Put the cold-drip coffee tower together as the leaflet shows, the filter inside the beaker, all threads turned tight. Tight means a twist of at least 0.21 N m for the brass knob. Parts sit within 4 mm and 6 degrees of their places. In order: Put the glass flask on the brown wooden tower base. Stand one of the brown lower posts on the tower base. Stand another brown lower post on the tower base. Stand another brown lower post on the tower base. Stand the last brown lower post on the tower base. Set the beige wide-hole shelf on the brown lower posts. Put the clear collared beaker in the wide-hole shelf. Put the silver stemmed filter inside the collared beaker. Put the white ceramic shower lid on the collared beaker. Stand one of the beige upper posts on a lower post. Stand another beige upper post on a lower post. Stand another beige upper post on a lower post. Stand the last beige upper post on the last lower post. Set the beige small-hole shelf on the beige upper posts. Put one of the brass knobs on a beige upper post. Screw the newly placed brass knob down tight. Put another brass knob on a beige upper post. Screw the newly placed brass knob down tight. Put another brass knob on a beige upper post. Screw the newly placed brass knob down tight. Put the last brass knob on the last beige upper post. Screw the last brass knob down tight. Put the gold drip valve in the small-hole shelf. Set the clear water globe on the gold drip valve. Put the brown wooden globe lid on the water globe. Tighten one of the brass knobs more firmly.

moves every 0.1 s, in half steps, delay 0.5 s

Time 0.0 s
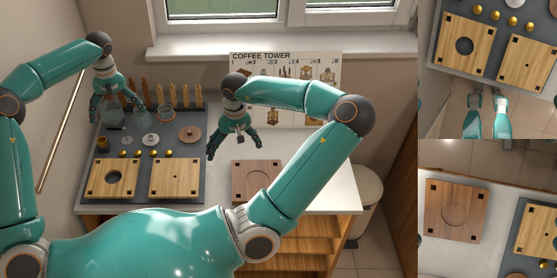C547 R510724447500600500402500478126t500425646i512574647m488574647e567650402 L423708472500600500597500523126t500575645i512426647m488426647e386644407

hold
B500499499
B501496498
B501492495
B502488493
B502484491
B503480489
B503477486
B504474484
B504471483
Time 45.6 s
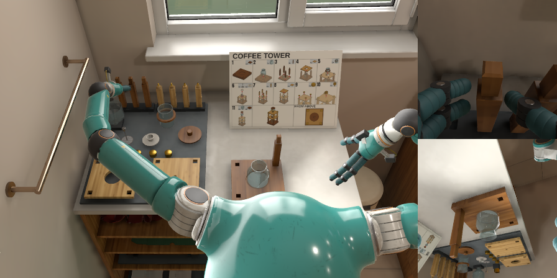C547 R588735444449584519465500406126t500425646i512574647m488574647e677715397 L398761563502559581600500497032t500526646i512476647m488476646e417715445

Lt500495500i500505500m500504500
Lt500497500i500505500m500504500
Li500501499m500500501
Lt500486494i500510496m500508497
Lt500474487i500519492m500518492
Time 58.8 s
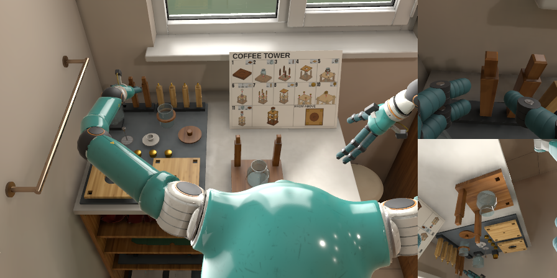C547 R588711444449584519465500406126t500425646i512574647m488574647e674688390 L411754552500555584600500500032t500525646i512476647m488476646e417700432

L500516523
L500510512
hold
hold
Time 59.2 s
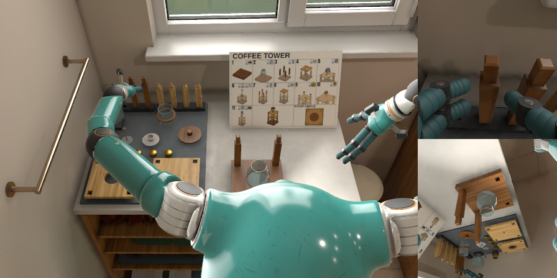C547 R588711444449584519465500406126t500425646i512574647m488574647e674688390 L411757557500555584600500499032t500525646i512476647m488476646e422706437

L502500501t500495500i500504500m500504500
Lt500494500i500505500
Lt500494500i500505500m500504500
Lt500494500i500505500m500504500
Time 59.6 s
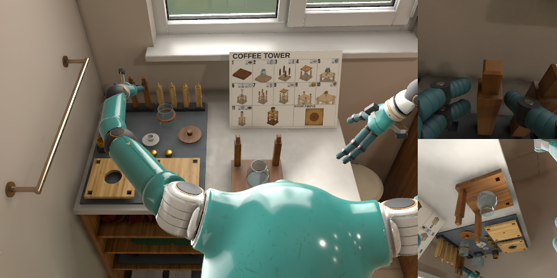C547 R589711444449584519465500406126t500425646i512574647m488574647e674688390 L411761562500555584600500499032t500525646i512476647m488476646e430712443

Lt500494500i500505500m500504500
Lt500499500i500502500m500504500
Lt500493497i500505498m500504499
Lt500481491i500515494m500513495
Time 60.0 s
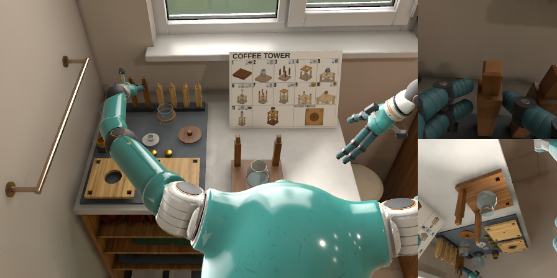C547 R588711444449584519465500406126t500425646i512574647m488574647e674688390 L411761562500555584600500500024t500521646i512479647m488479646e430712443

Lt500470483i500523489m500522490
Lt500468481i500526488m500525488
hold
hold
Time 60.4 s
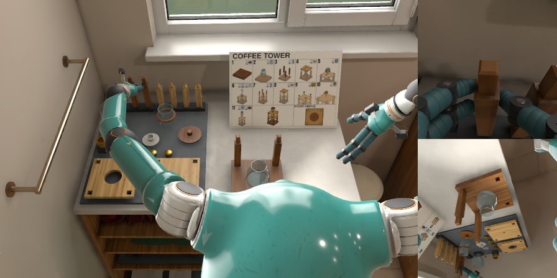C547 R588711444449584519465500406126t500425646i512574647m488574647e674688390 L411761562500555584600500500019t500518646i512482647m488482647e430712443

L500480500t500470483
L500458500500502500500
L501446498
L504446493497502501500
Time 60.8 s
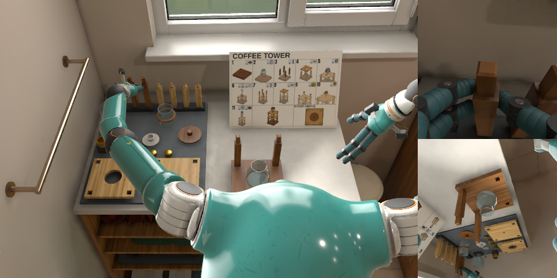C547 R588711444449584519465500406126t500425646i512574647m488574647e674688390 L411761562500555584600500500015t500515645i512483646m488483646e430712443

L513446482494508503500
L525448466491512504500
L539460449490514506500
L552472435490516506500
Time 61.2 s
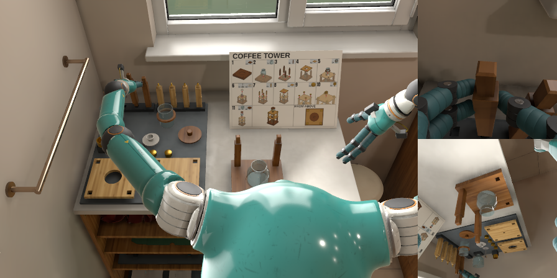C547 R588711444449584519465500406126t500425646i512574647m488574647e674688390 L411755562501554584600500499015t500515645i512483646m488483646e429709442

L563484424489520503500
L571488419490520501500
L574492418493520500500
L575496419493520500500
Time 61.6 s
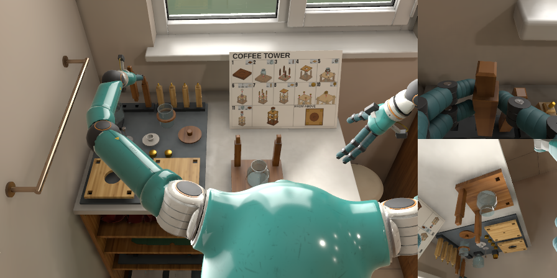C547 R588711444449584519465500406126t500425646i512574647m488574647e674688390 L416744557504559581600503493015t500515645i512483646m488483646e422700438

L575500419494520499500
L576500422494522499500
L578498423494522499500
L580498424494522499500
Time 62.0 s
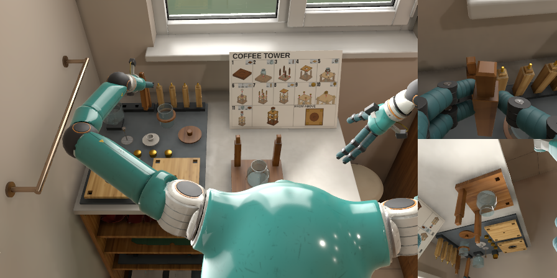C547 R588711444449584519465500406126t500425646i512574647m488574647e674688390 L430740541513564576598504480015t500515645i512483646m488483646e412689426

L581498425495522497500
L579498426497522498500
L579498426498524496500
L581498425496524495500
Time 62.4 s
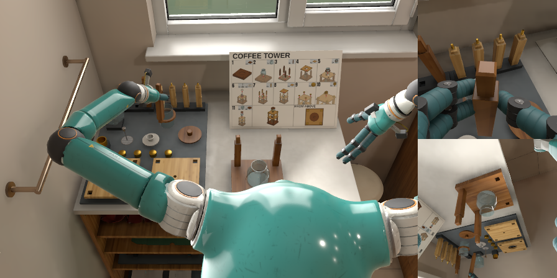C547 R588711444449584519465500406126t500425646i512574647m488574647e674688390 L447740524524567570594503465015t500515645i512483646m488483646e407683416

L580496427496524495500e501486494
L580496427498526496500
L582496428499526495500
L580498427499526495500
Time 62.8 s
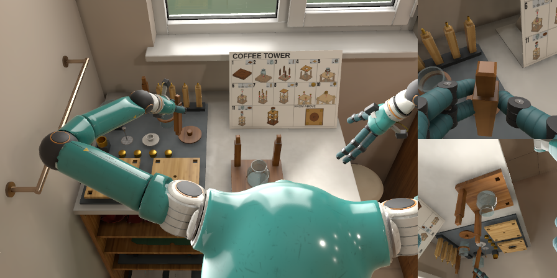C547 R588711444449584519465500406126t500425646i512574647m488574647e674688390 L464739507536569563587501451015t500515645i512483646m488483646e405680410

L582498428499528495500
L581500429499528495500
L580502431501528494500
L582502432501530494500
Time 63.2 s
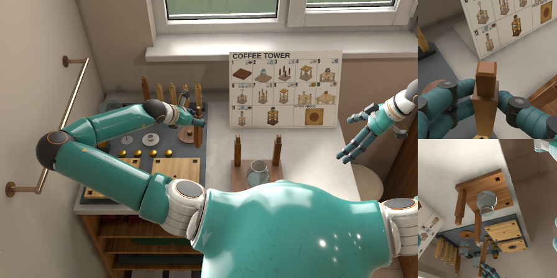C547 R589711444449584519465500406126t500425646i512574647m488574647e674688390 L483739491549568554576497435015t500515645i512483646m488483646e405678408

L584506431502532492500
L583510433502532492500
L587516435504532493500e528534558
L588520441507532492500e538542566
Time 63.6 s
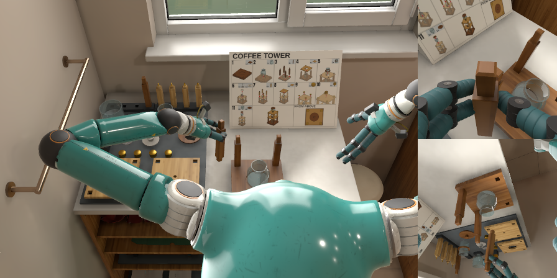C547 R588711444449584519465500406126t500425646i512574647m488574647e674688390 L501738476561566543562494422015t500515645i512483646m488483646e405679410

L591526447507532492500
L589534455507532492500
L590536469510532492500t500471484i500526488m500526488
L586540481509528493500
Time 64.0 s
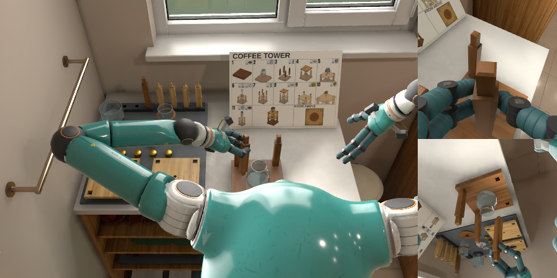C547 R588711444449584519465500406126t500425646i512574647m488574647e674688390 L520740461573562528541493409015t500515645i512483646m488483646e408684418

L570536492508522495500
L548528501506516497500e546518532
L524514503504508498500e525502517
L506504501
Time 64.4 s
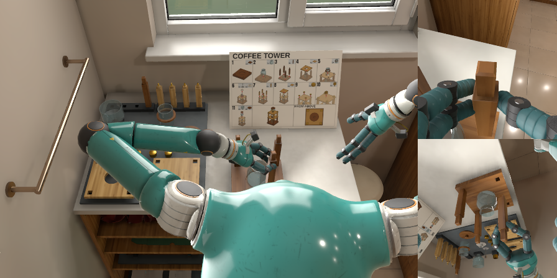C547 R588711444449584519465500406126t500425646i512574647m488574647e674688390 L540746450581557513518497402015t500515645i512483646m488483646e418696434

hold
hold
L483504502
L468508502502498501500
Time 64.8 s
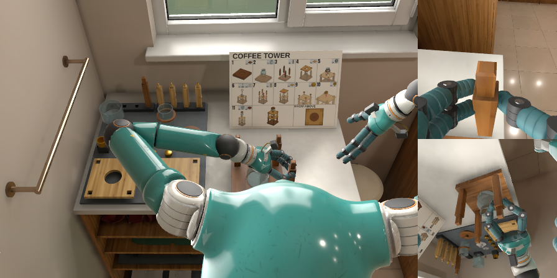C547 R589711444449584519465500406126t500425646i512574647m488574647e674688390 L554753449584554503502502400015t500515645i512483646m488483646e431706445

L464510502501498503500
L467512501499498502500
L480516502
L495518501
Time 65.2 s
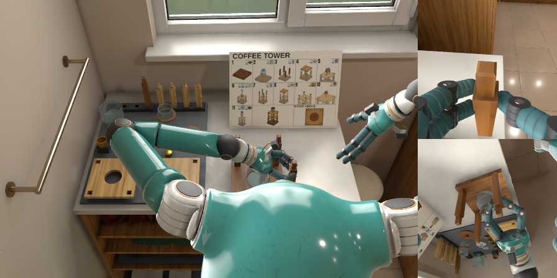C547 R588711444449584519465500406126t500425646i512574647m488574647e674688390 L554753449584553503502502400015t500515645i512483646m488483646e432705445

L500512500
hold
L500500500502500501500
hold
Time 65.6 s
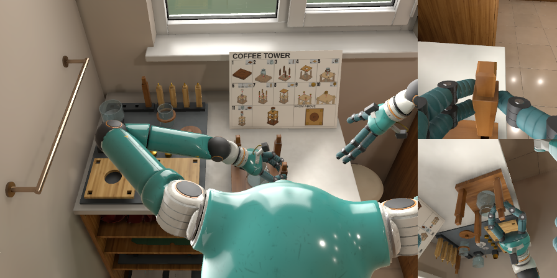C547 R588711444449584519465500406126t500425646i512574647m488574647e674688390 L546756449584554505504502400015t500515645i512483646m488483646e426703441

hold
L500506500500498500500
L500514500500496500500
L500516500500494500500
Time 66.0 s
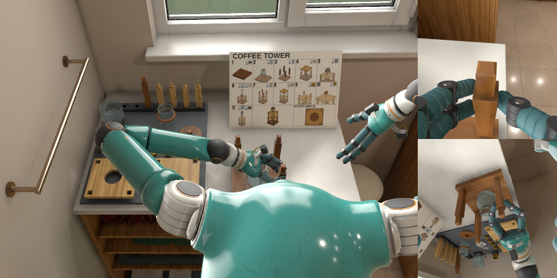C547 R588711444449584519465500406126t500425646i512574647m488574647e674688390 L546758449584554504504502400015t500515645i512483646m488483646e426704441

L499514502500494500500
L500508500
L500504500500498500500
hold
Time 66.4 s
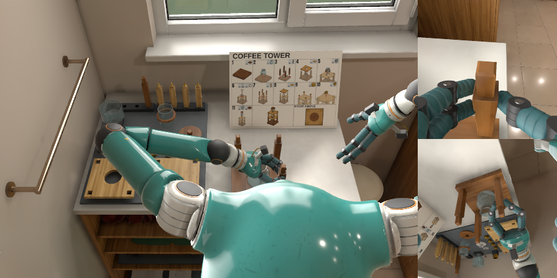C547 R589711444449584519465500406126t500425646i512574647m488574647e674688390 L546759449583555505505503400015t500515645i512483646m488483646e426705441

hold
L499502502t500478490i500520492m500520491
L500498500t500492497i500507498m500507498
Lt500501500i500499500m500499500
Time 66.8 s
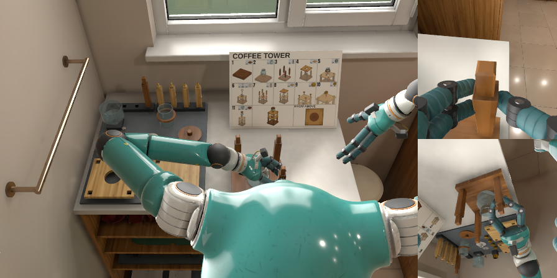C547 R588711444449584519465500406126t500425646i512574647m488574647e674688390 L546761449583555508508503400015t500515645i512483646m488483646e425710439

Lt500502500i500498500m500498500
Lt500502500i500497500m500497500
Lt500503500i500496500m500496500
Lt500508500i500494500m500494500
Lt500507500i500496500m500496500
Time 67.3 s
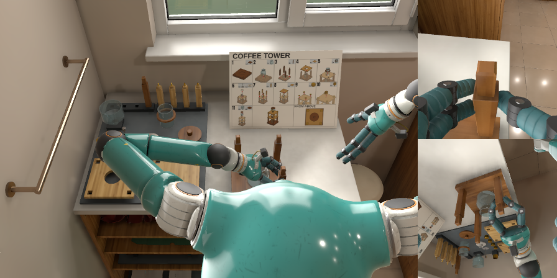C547 R588711444449584519465500406126t500425646i512574647m488574647e674688390 L546761449583555508508503400017t500516645i512482647m488482646e425711439

hold
L496498500i500499500m500499500
L482488499
L466478499
L451476504500494500500
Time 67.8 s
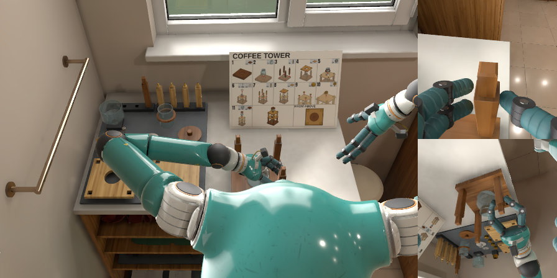C547 R588711444449584519465500406126t500425646i512574647m488574647e674688390 L546761449583555508508503400026t500521645i512478647m488478646e425711439

L441476509499488502500
L429484526496482502500
L419490543496476502500i500501500e454446445
L416496555499472502500t500496499i500503499m500503499e461450444
